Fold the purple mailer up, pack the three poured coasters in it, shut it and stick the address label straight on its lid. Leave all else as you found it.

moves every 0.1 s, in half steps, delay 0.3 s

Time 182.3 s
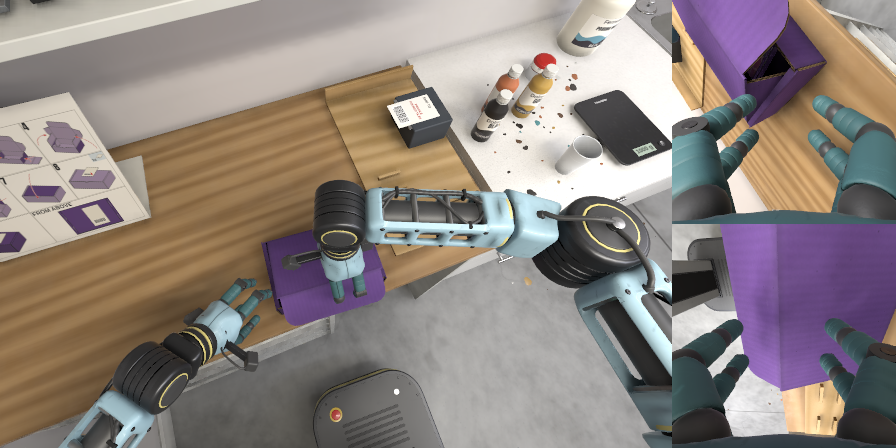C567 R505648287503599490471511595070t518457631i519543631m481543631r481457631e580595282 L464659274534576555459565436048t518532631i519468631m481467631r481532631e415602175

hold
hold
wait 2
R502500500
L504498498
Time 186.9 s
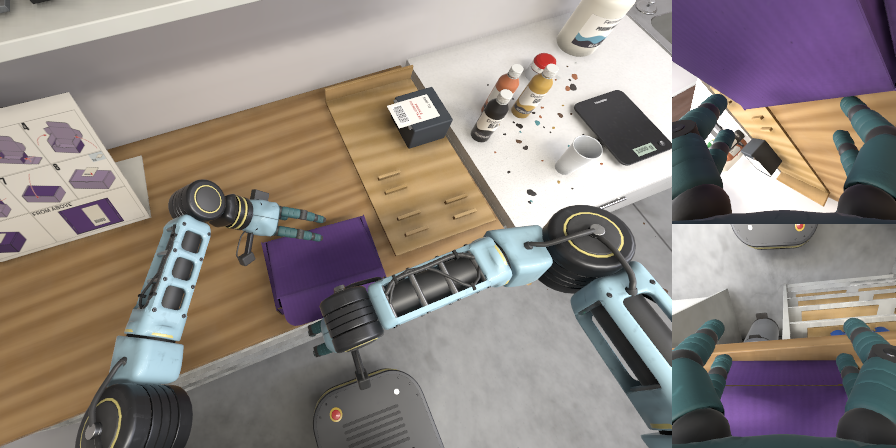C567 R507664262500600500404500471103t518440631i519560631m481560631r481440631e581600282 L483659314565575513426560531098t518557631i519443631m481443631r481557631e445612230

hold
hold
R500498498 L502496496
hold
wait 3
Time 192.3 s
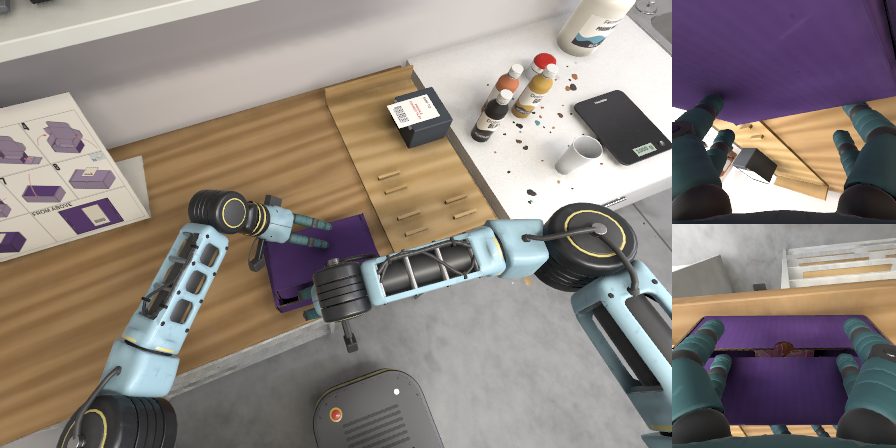C567 R502663279495599515404500471103t518440631i519560631m481560631r481439631e579599282 L485661313549585520416540535102t519558631i519440630m481443631r481557631e441612227

Li500506502
hold
Li500507502
R502498500r500499500
L506506497503500508500i500508503
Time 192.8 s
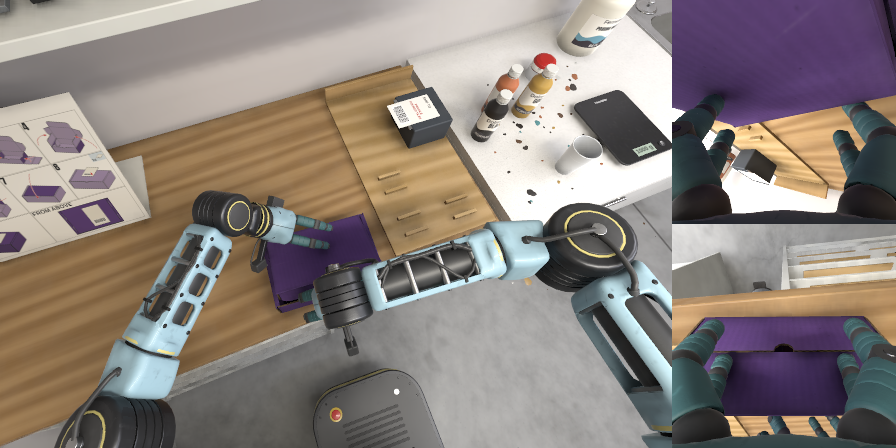C567 R502663278495599516404500471103t518440631i519560631m481561631r481440631e579599282 L485662313547586521415538536101t519558631i519441630m481443631r481557631e440611227

R502498498 L506508499505500511500i500508503
R503498494 L508510499508500515500t500498501i500508502
R505496489m500499501 L508510499508498517500i500509502
R508490485496500500500 L508510497508498517500
R508484483492500499500 L508510497506498517500t500499500
R506476483485500496500 L508508497506500515500i500507501
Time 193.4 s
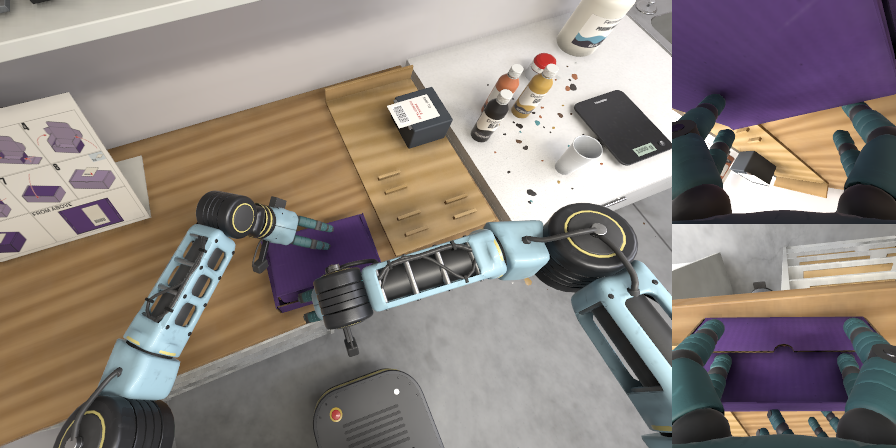C567 R502663277495599516404500471103t518440631i519560631m481561631r481439631e579599282 L485662313543587522413534537100t519557631i519441631m481443631r481557631e440611227

R505472489481500494500e494488501 L508508497508500515500
R498470504477500493500 L506508497508500515500
R496476521479500494500 L506508499508500515500t500499500
R492488535485500496500 L506508499506500513500i500504500
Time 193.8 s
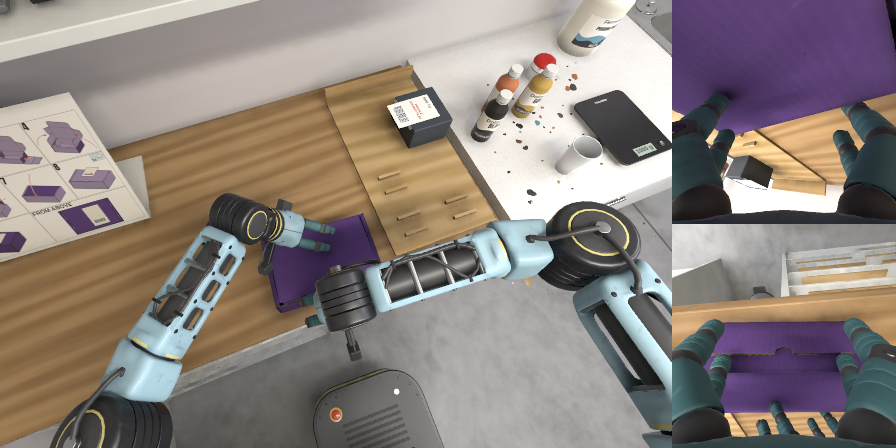C567 R503661275496599513404500471103t518440631i519560631m481560632r481439631e580598282 L486663313535590526411524537097t518557631i519444632m481443631r481557631e440611227

R491500539m500500499 L504508500
R493504527 L504506500503498506500
Lt501500500i500503501
hold
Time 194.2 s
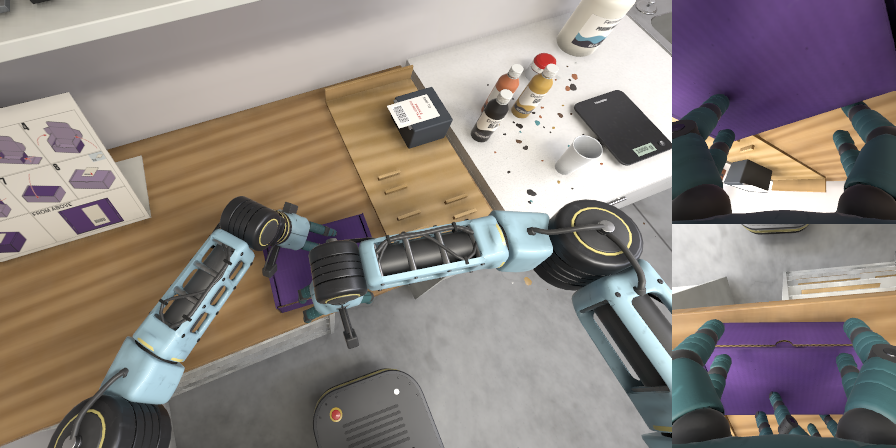C567 R502657277500600501404500471103t518440631i519560631m481560632r481439631e579597282 L486664313528591529409516539096t518557631i519444631m481443631r481557631e440610227

hold
Li500503501
hold
R504492500 L502496500t499499500m500501500r500499500
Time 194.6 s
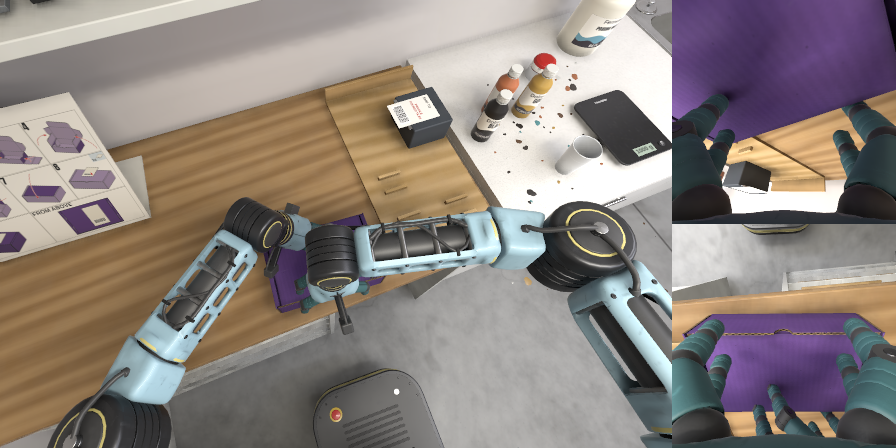C567 R501658281500600500404500471103t518440631i519560631m481560631r481439631e577597282 L486665313527592530409514539097t519557631i519444631m481443631r481557631e440610227

R510474499 L500478500t499492502i500512502m500511502r500490502e499484506
R518454496 L496456502t500485502i500523502m500522502r500478502
R531446492 L492442501t500476501i500535499m500535500r500465500
R535452490 L488442497500496502500t500481499i500528497m500528498r500472498
R529470493 L481454490496484500500t500504498i500490498m500492498r500508498
L474468485494470497500t500509499i500483500m500485499r500515499
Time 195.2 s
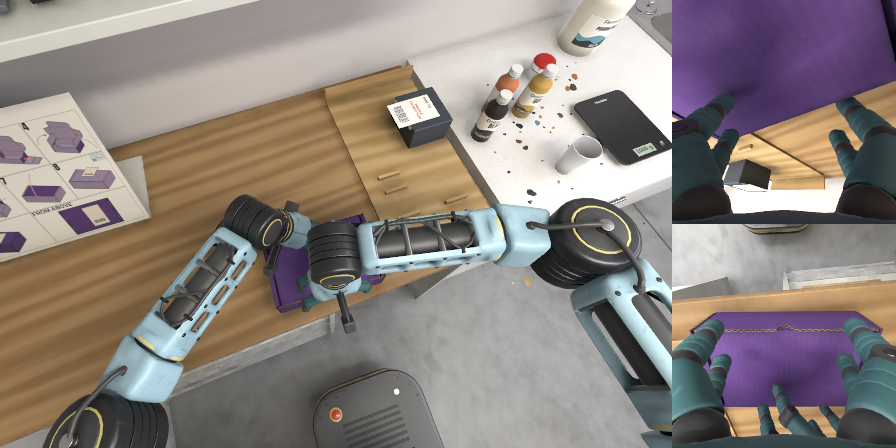C567 R502654281500600500404500471103t518440631i519560631m481560631r481439631e579595282 L486662313526592530409514538081t518550632i519453633m481451633r481550633e439608227

L467480480491460495500i500481500m500483499
L465484476491456495500t500500499i500494499m500495499r500504499
L465486474491454495500t500497500i500500499m500500499
L466488472492456497500t500496499i500504499m500504499r500497499
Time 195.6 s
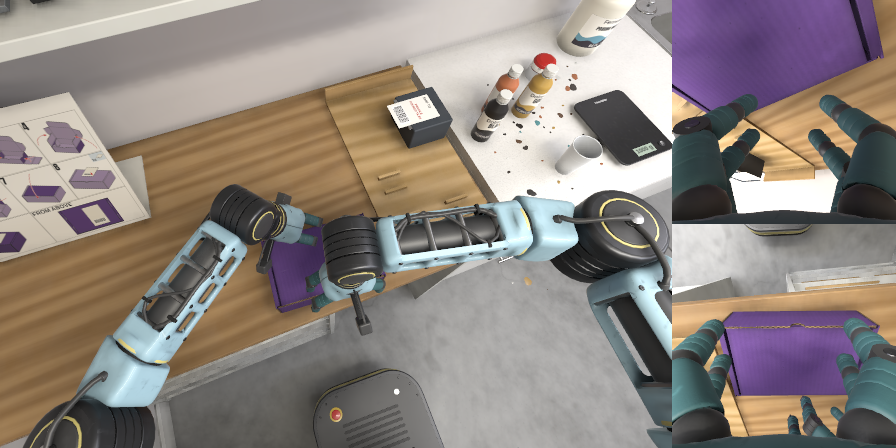C567 R507648280500600500404500471103t518440631i519560631m481560631r481439631e583593283 L483654312524592530406514531062t519542632i519464632m481463632r481537632e437605226

L466488472491456495500t500495500i500504500m500504500r500496499
L465488474489456495500t500495500i500505500m500505500
L465488474489456495500t500495500i500505500m500505500r500495500
L465488474490456497500t500495500i500505500m500505500r500495500
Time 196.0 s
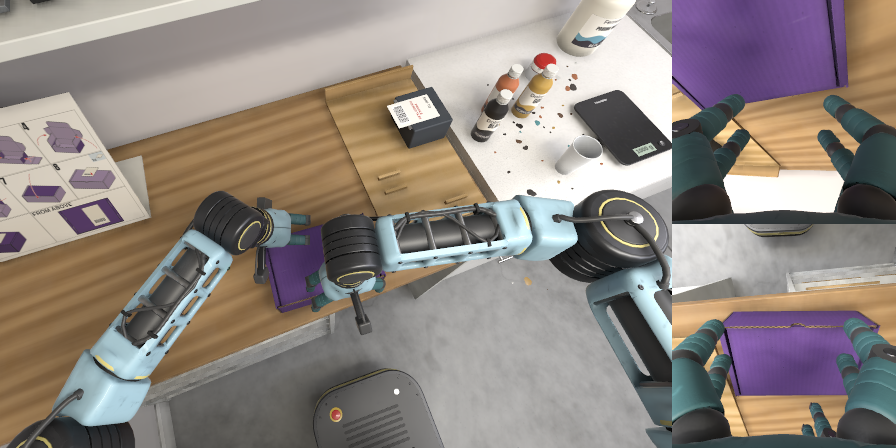C567 R507648280500600500404500471103t518440631i519560631m481560631r481439631e583593283 L477652308518593532402518504066t519541631i519459631m481459631r481541632e432604222

L465488474492456497500t500495500i500505500m500505500r500495500e484488484
L465488474492454497500t500495500i500505500m500505500r500495500
L465488474491454495500t500495500i500505500m500505500r500495500
L467488474489456495500t500495500i500505500m500505500r500495500
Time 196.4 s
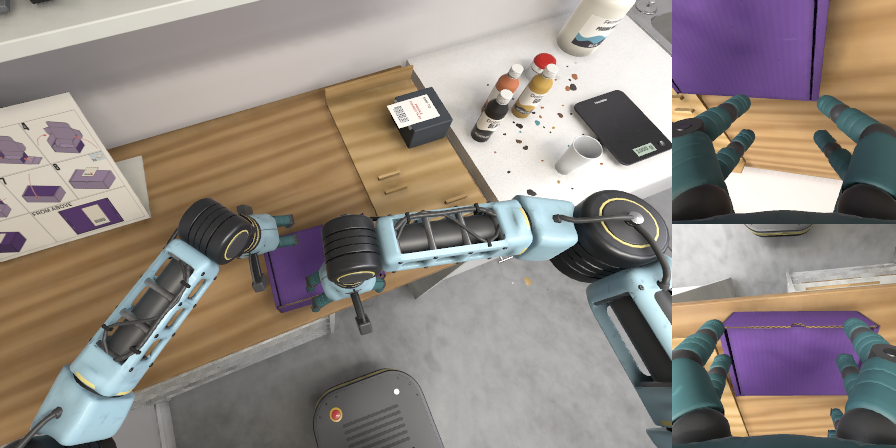C567 R507648280500600500404500471103t518440631i519560631m481560631r481439631e583593283 L471650304513594530405520478055t519536631i519464631m481464631r481537631e429603219

L465488474489456495500t500495500i500505500m500505500r500495500
L467486474491456495500t500496500i500505500m500505500r500495500
L465488474491456495500t500499500i500502500m500502500r500498500
L465488474492456497500t500494499i500509498m500509498r500491498
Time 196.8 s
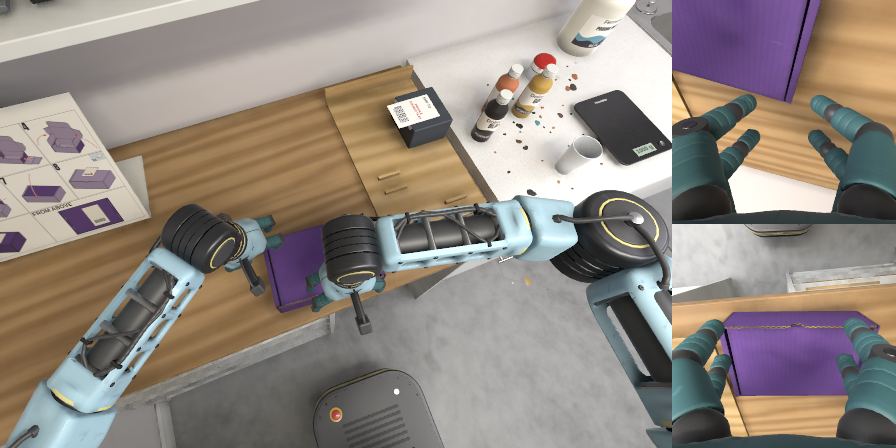C567 R507648280500600500404500471103t518440631i519560631m481560631r481439631e583593283 L464648300507596529415521452044t519530631i519469631m481469631r481531631e426601215

L465488474490456497500t500499500i500502500m500502500r500499500
L469488475492460497500t500495499i500508499m500508499r500493499
L482492484494472497500t500502501i500498501m500498501r500501501
hold
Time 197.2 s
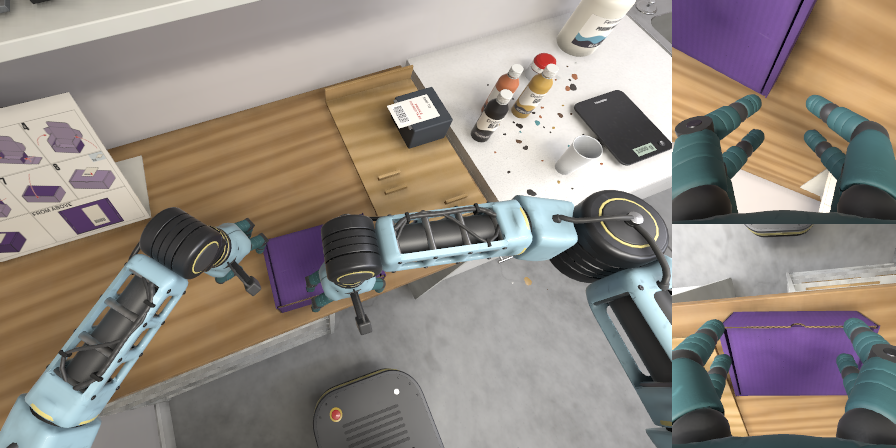C567 R507648280500600500404500471103t518440631i519560631m481560631r481439631e583593283 L458646295504597525431520431036t519526631i519473631m481474631r481527631e424601212

hold
L502498498t500501500i500498500
hold
hold
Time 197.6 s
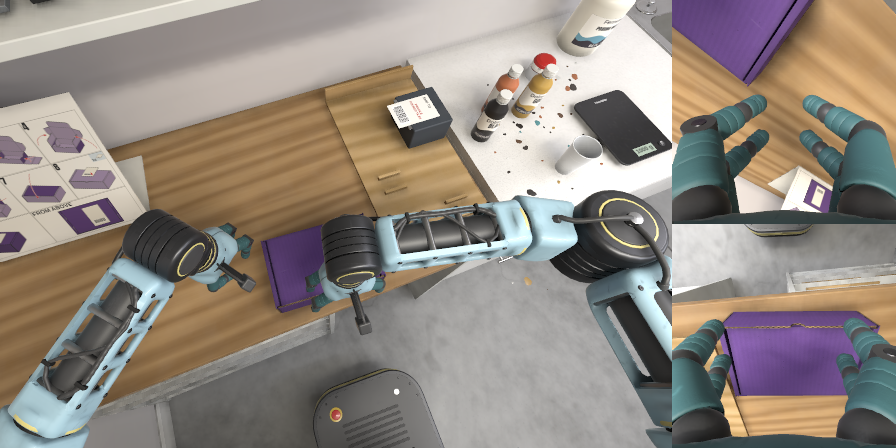C567 R507648280500600500404500471103t518440631i519560631m481560631r481439631e583593283 L454645292501598522445519419032t519524631i519477631m481477631r481524631e423600210

B502495501
B505483504
B509468507
B513456510
B515448511
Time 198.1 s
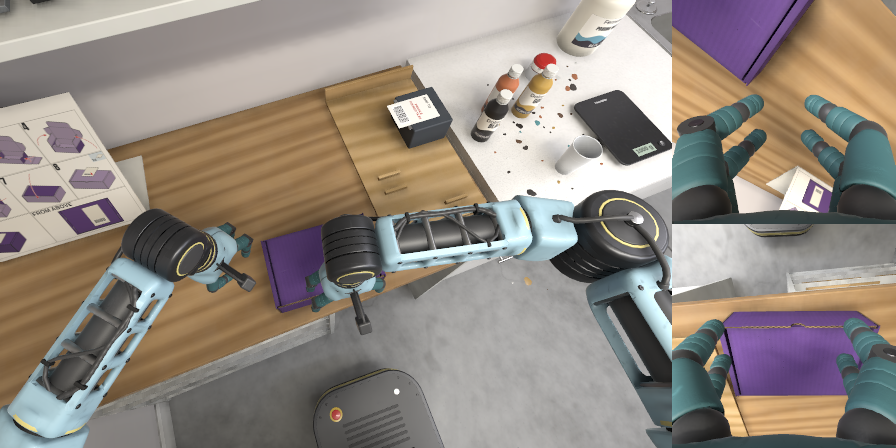C567 R507648280500600500404500471103t518440631i519560631m481560631r481439631e584593284 L454645292501598521445519418035t519525631i519475631m481475631r481525631e424600211

B516445512
B515449511
B513458510
B509470507
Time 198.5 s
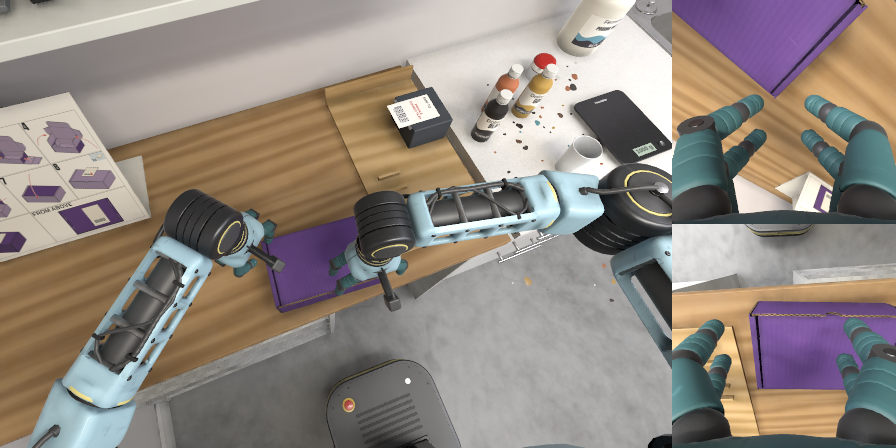C567 R520648290500600500405500468103t518440631i519560631m481560631r481439631e597593295 L466645301500598521447518417035t519525631i519475631m481475631r481525631e438600218

B504484504
hold
hold
hold
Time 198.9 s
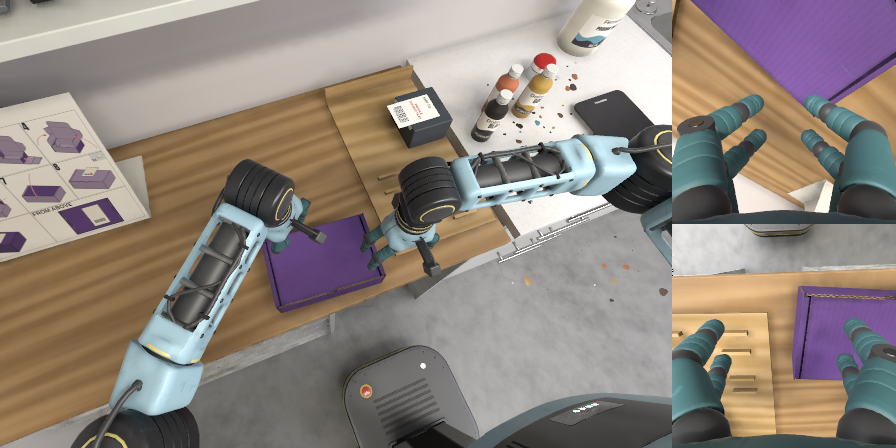C567 R533648301500600500406500465103t518440631i519560631m481560631r481439631e608593308 L479645310499598521450518415035t519525631i519475631m481475631r481525631e452600226

hold
hold
hold
hold
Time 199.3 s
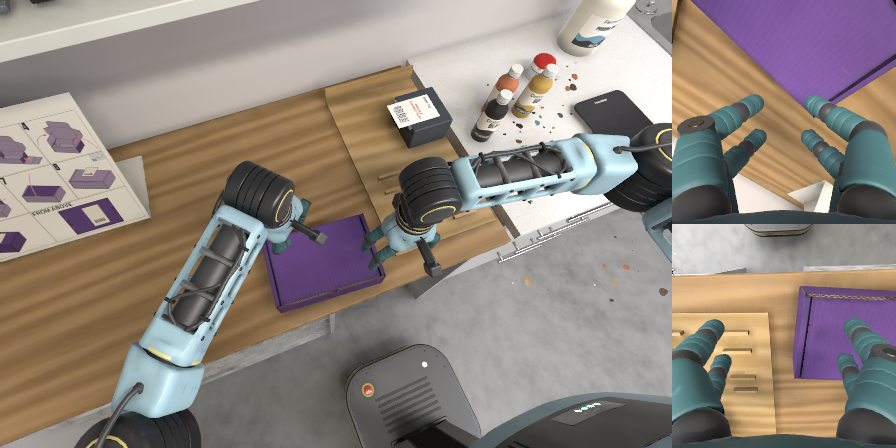C567 R532648300500600500406500465103t518440631i519560631m481560631r481439631e609593308 L478645309500598522450519415035t519525631i519475631m481475631r481525631e453600226

hold
hold
hold
hold
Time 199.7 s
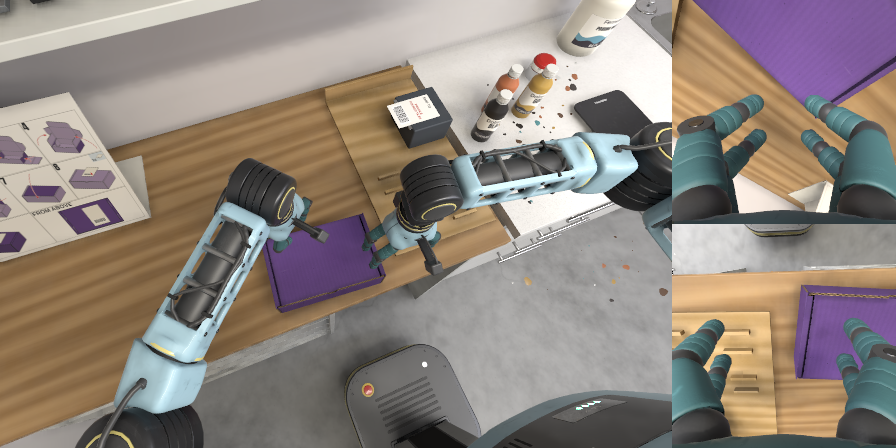C567 R533648301500600500406500465103t518440631i519560631m481560631r481439631e609593308 L479645310500598521450518415035t519525631i519475631m481475631r481525631e453600226

R494496521499516512500t500502500i500498500m500497500r500502500
R485490542499532524500i500497501m500495501r500504501
R479488559498544532500t500507501i500489502m500488502r500511502
R477486565498548536500t500504500i500496500m500495500r500504500
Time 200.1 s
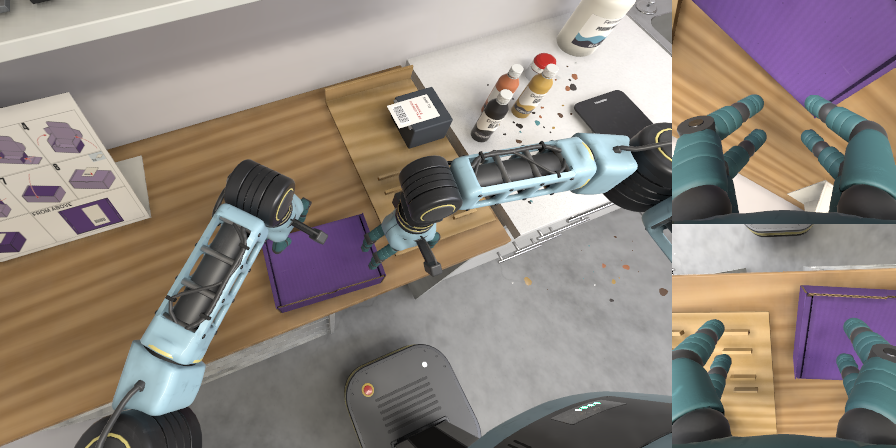C567 R533648300500600500406500465103t518440631i519560631m481560631r481439631e609593308 L479645309500598521450518415035t519525631i519475631m481475631r481525631e453600226

R477488565498550536500t500504499i500498499m500496499r500503499
R477488565499550538500t500503499i500495498m500498499r500506498
R480490567500550538500t500504499i500498499m500496499r500502499
R480492571502550538500t500505500i500492500m500495500r500504500
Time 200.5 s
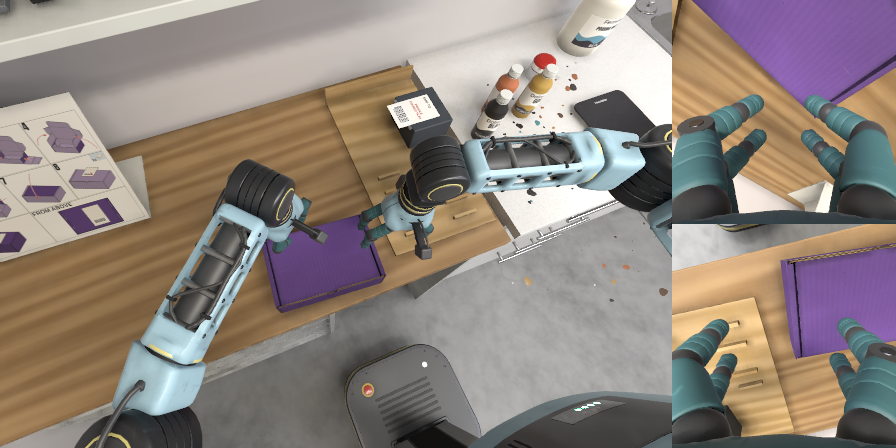C567 R529647309485599500402485486092t518445632i519553633m481552632r481446632e614595309 L479645309500598521450518415035t519525631i519475631m481475631r481525631e453600226

R485494576508550535500t500506500i500495500m500495500r500505500e528514499
R488498582512548535500t500506500m500494500e524512499
R492502586516548534500t500506500i500496500m500495500r500505500
R492504586518550534500t500506500i500495500m500495500r500505500
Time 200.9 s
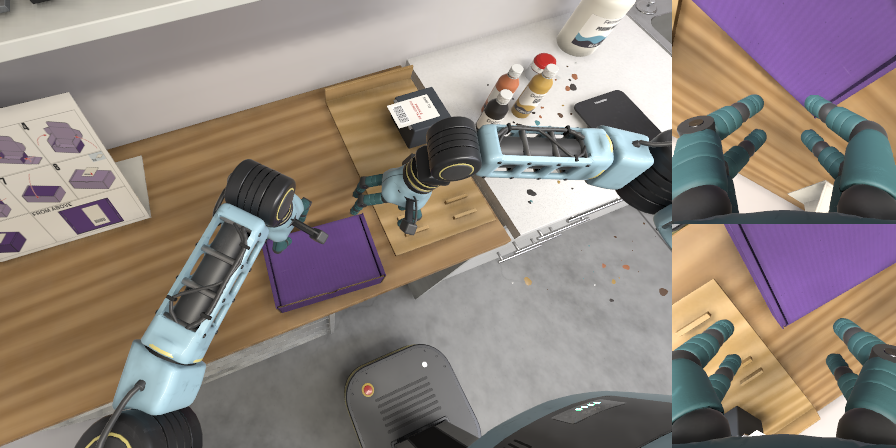C567 R524645320465594507408465514084t518450631i519550631m481549631r481449631e619598309 L479645309500598521450518415035t519525631i519475631m481475631r481525631e453600226

R492504586518550534500t500506500m500495500r500505500
R494504585520550532500t500506500i500490500m500495500r500510500
R498506587522548530500t500505500i500495500m500495500r500505500
R504510584523548527500t500505500i500491500m500495500r500510500
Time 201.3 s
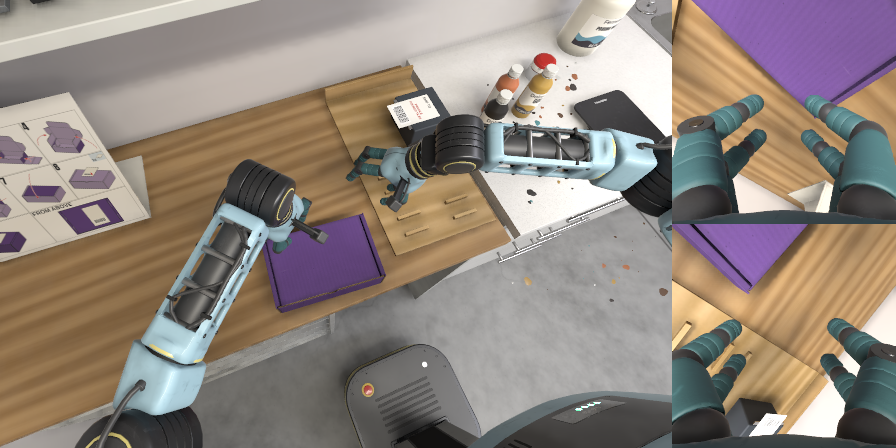C567 R521645335453584525423447536072t518457631i519545631m481543631r481455631e623600309 L479645310500598521450518415035t519525631i519475631m481475631r481525631e453600226

R512512583527548525500t500505500i500495500m500495500r500505500
R518514582531548523500t500505500i500495500m500490500r500510500
R520516582531546521500t500505500i500495500m500495500r500505500e477534489
R522516582532546518500t500505500i500495500m500490500r500505500e466532488
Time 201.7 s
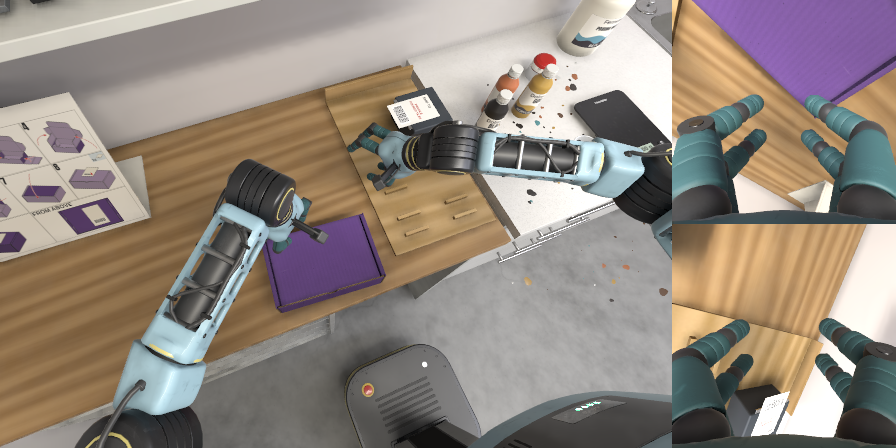C567 R520646351449572547446431548058t518463631i519538631m481538631r481462631e623605308 L479645310500598521450518415035t519525631i519475631m481475631r481525631e453600226

R522516582532546518500t500505500i500495500m500495500r500505500e456534485
R522520580530546517500t500505500i500495500m500495500r500505500e444532483
R518526570528542515500t500505500i500494500m500495500r500505500
R517532560525538511500t500505500i500494500m500495500r500505500
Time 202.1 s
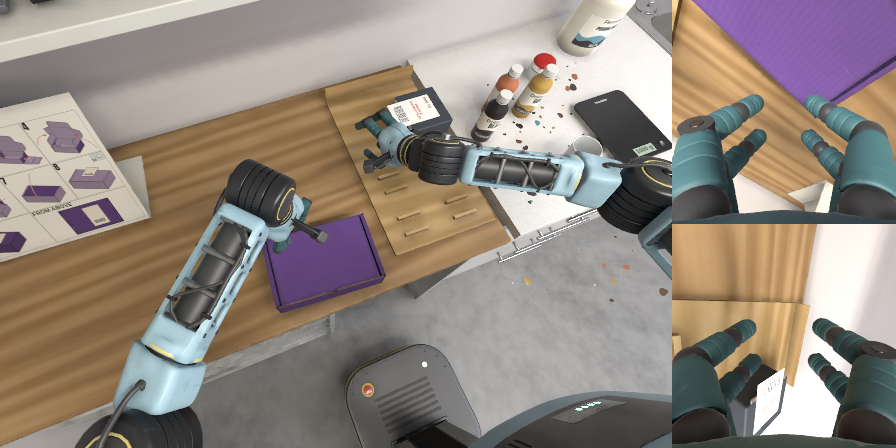C567 R522648366457557571469418547046t518469631i519532631m481531631r481470631e620610306 L479645310500598521450518415035t519525631i519475631m481475631r481525631e453600226

R516542546523532509500t500501500i500497500m500498500r500503500
R516548536521528506500t500505499i500491498m500492498r500509498
R513552529519524504500t500502500i500495499m500496499r500504499
R513550525516522502500t500507498i500490497m500490497r500510497
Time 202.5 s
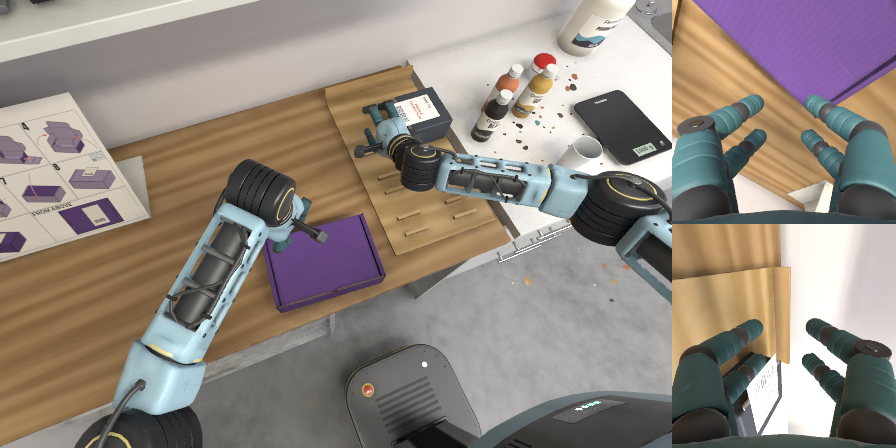C567 R525653380473541587487409539035t518475631i519526631m481525631r481475631e610615303 L479645310500598521450518415035t519525631i519475631m481475631r481525631e453600226

R510534515512516503500t500499501i500502501m500502501r500497501
Rm500504501
hold
hold
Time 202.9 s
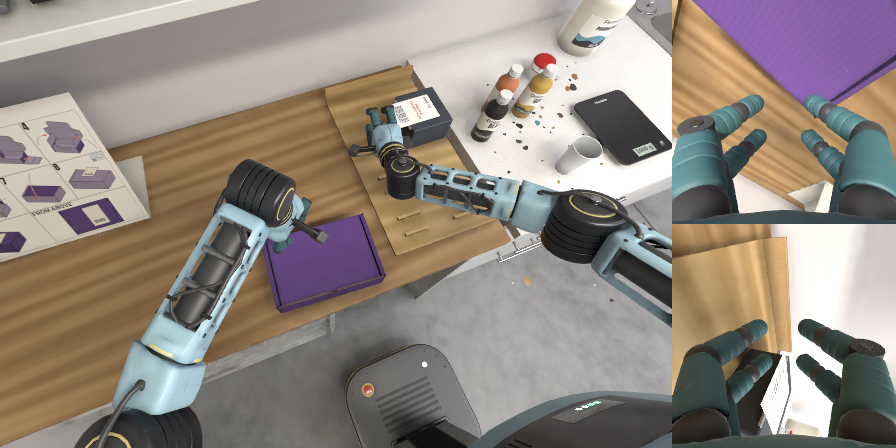C567 R528661386485531594495405531024t518479630i519519630m481519630r481481630e598619297 L479645310500598521450518415035t519525631i519475631m481475631r481525631e453600226

hold
R504498498
hold
hold
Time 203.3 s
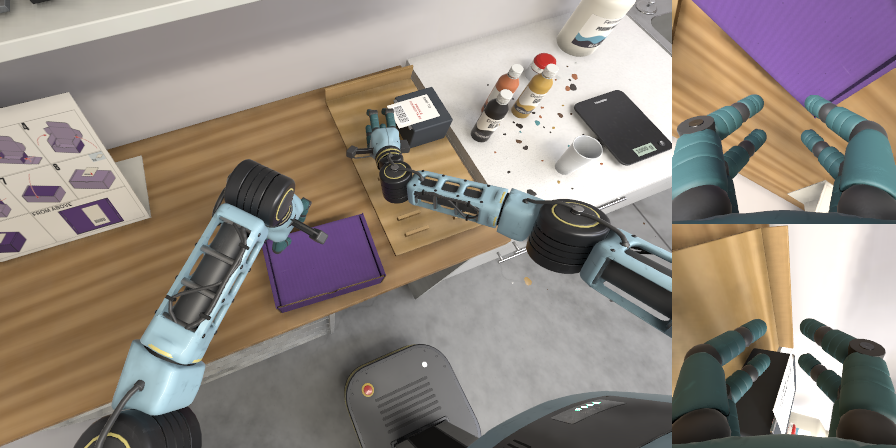C567 R528663387489528595497404528028t518477631i519522631m481522631r481478631e594620294 L479645309500598521450518415035t519525631i519475631m481475631r481525631e453600226

R518498502
R533500506
R548502510
R548502512500502500500
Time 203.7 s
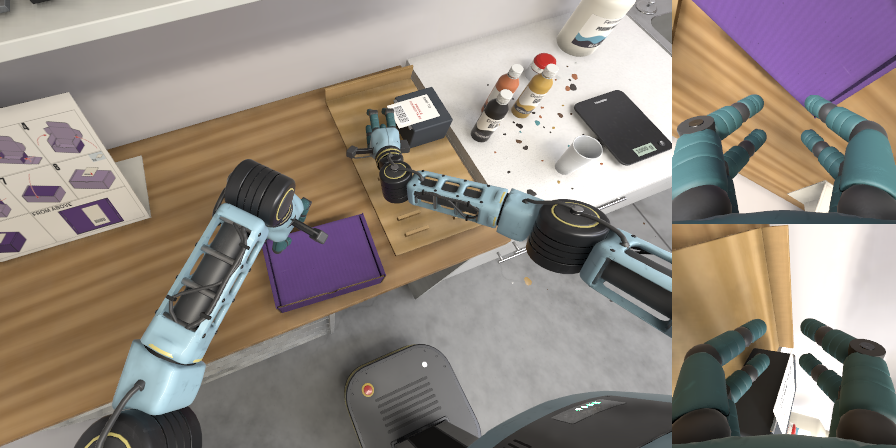C567 R528663387489528595497404528029t518477631i519522631m481522631r481478631e593620294 L479645309500598521450518415035t519525631i519475631m481475631r481525631e453600226

R539500509
R527498507
R516498502
hold
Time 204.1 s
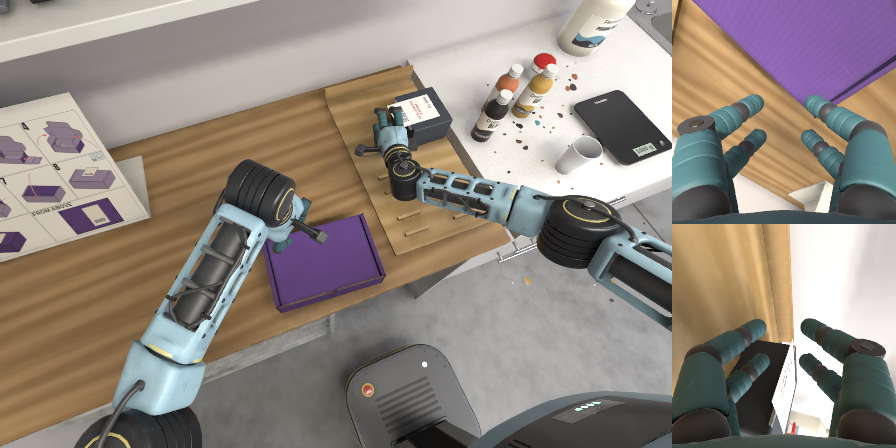C567 R534664389489528595497404528029t518477631i519522631m481522631r481478631e600621297 L479645310500598521450518415035t519525631i519475631m481475631r481525631e453600226

hold
Rt500506500i500494500m500496501r500505500
hold
Rt500506500m500495500r500505500
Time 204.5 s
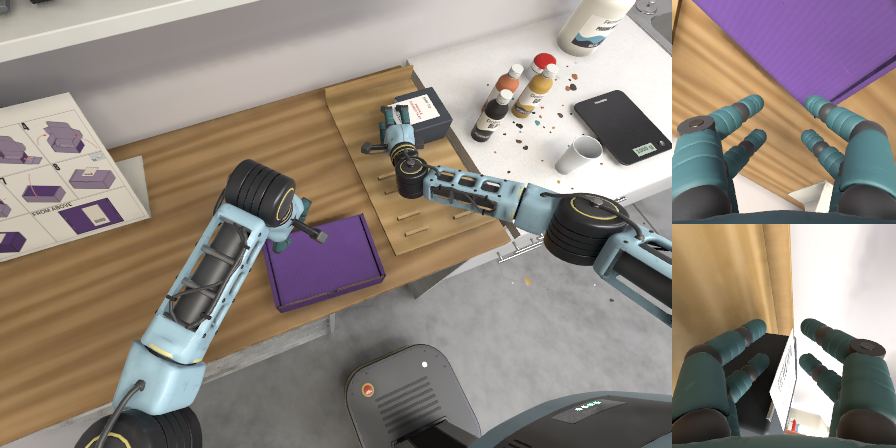C567 R537664391490528595497404528029t518477631i519522631m481522631r481478631e602621298 L479645309500598521450518415035t519525631i519475631m481475631r481525631e453600226

Rt500506500i500494500m500494500r500505500
Rt500506500i500494500m500494500r500505500
Rt500506500i500494500m500494500r500505500
Rt500506500i500494500m500494500r500505500
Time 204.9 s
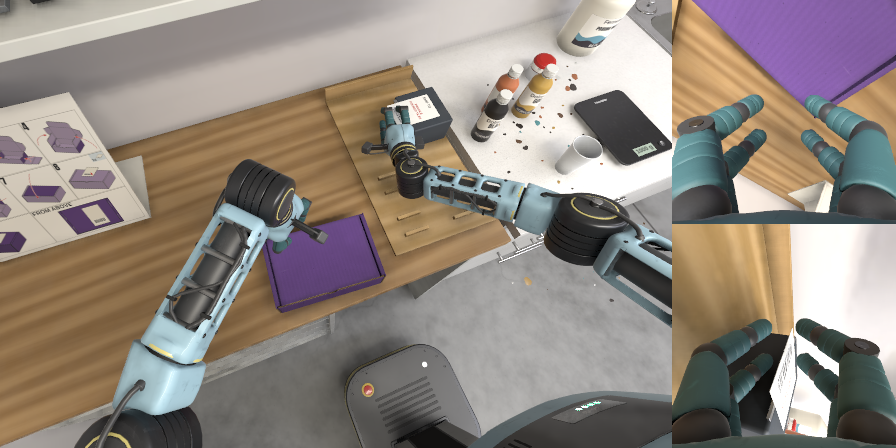C567 R537664391490528596497404528018t518483631i519517631m481519631r481482631e603621298 L479645310500598521450518415035t519525631i519475631m481475631r481525631e453600226

Rt500506500i500494500m500494500r500505500
Rt500506500i500494500m500494500r500505500
Ri500495500m500494500r500505500
Rm500495500r500505500
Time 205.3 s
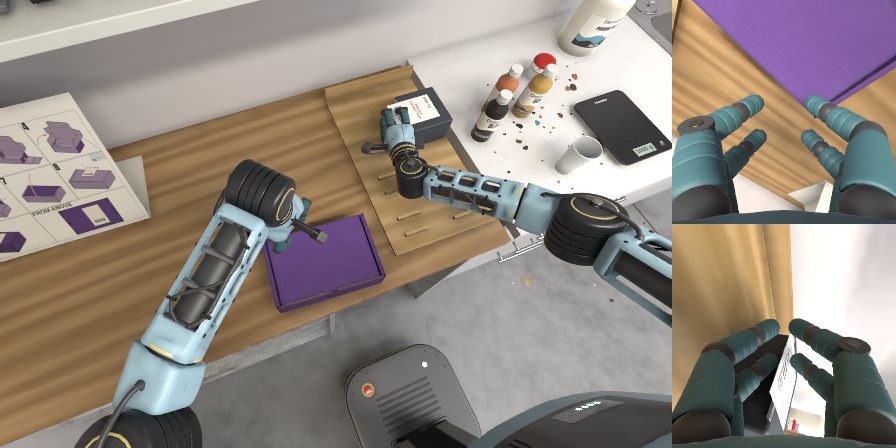C567 R537664391490528596497404528005t518490631i519511631m481513631r481487631e603621298 L479645310500598521450518415035t519525631i519475631m481475631r481525631e453600226

R504492498503500506500t500502499i500497498m500498499r500502499
R506486499503500512500t500505497i500493496m500495497r500505497
R508480499504500518500t500505498i500493497
R510474501507500521500t500505498i500492497m500494497r500505498
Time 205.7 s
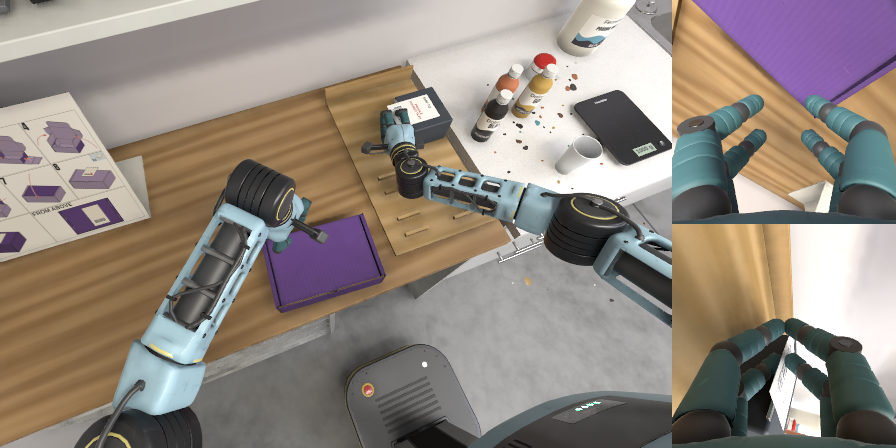C567 R537664391490528596497404528000t518494632i519507632m481507632r481492631e603621298 L479645309500598521450518415035t519525631i519475631m481475631r481525631e453600226

R512466501507502525500e523494511
R512462501507502527500t500505498m500495498
R512458501507502527500t500504498i500493497
R514456502507502525500
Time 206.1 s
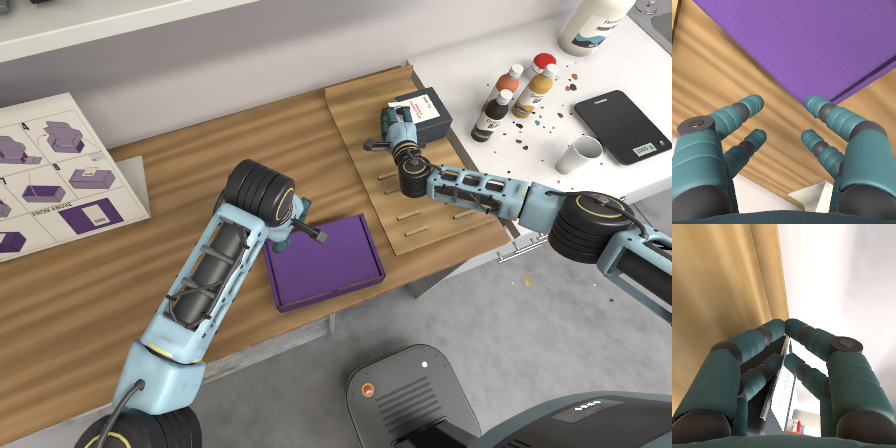C567 R537661391488525596505404526000t518495631i519507632m481507631r481493630e606621299 L479645310500598521450518415035t519525631i519475631m481475631r481525631e453600226

R514454502506502519500i500494497
R512452501504502516500
R508448499503502510500
R506448499t500503498
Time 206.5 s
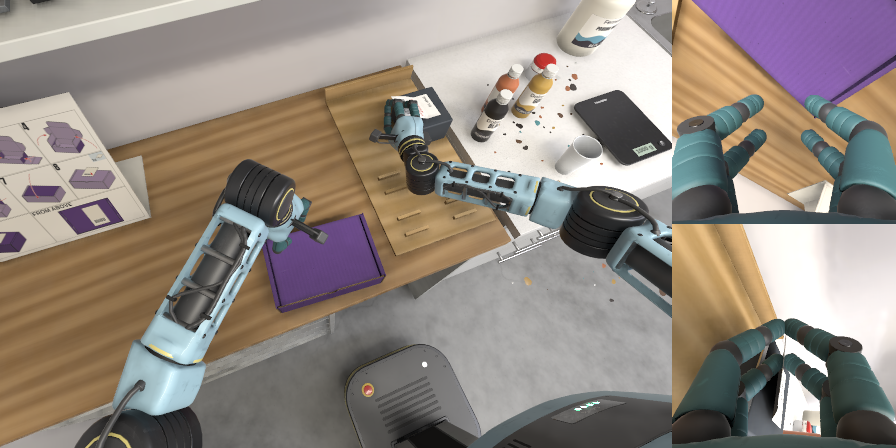C567 R539654391486520597521405522000t518495631i519507632m481506631r481493631e611620301 L479645309500598521450518415035t519525631i519475631m481475631r481525631e453600226

R504462500
R502478500i500495497
hold
Ri500495498
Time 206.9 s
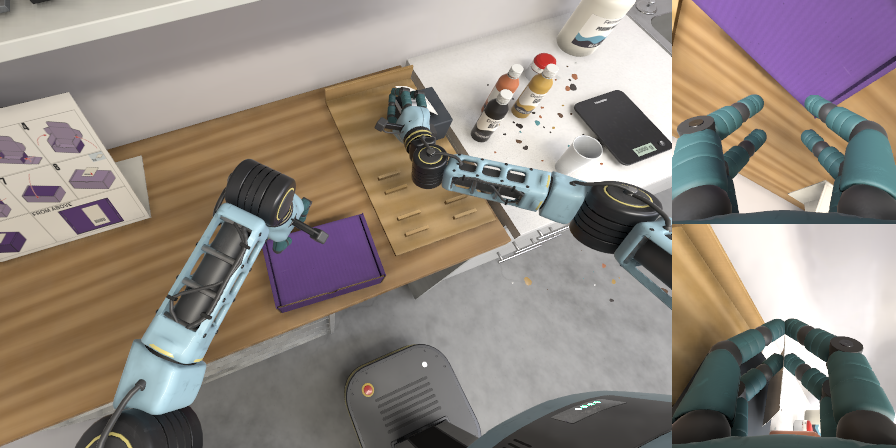C567 R540646392485517597528406521000t518495631i519507631m481506631r481493631e614619302 L479645310500598521450518415035t519525631i519475631m481475631r481525631e453600226

Rt500503499i500495498
hold
Ri500495498
R501498494500498500500
